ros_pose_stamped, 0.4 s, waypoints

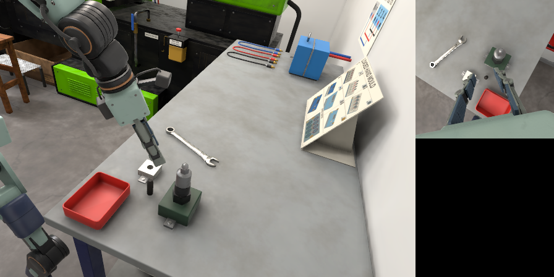R 462 289 1013, 22 31 -92, 80 -60 -1, 52. Camera 758 -82 1413, -33 73 -60, 85 51 14
pose: {position: {x: 0.4619, y: 0.2886, z: 1.0130}, orientation: {x: -0.879, y: -0.436, z: -0.172, w: 0.090}}
gripper: {position: 0.0519}

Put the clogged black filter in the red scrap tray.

pose: {position: {x: 0.4517, y: 0.2860, z: 0.9388}, orientation: {x: -0.867, y: -0.442, z: -0.203, w: 0.105}}
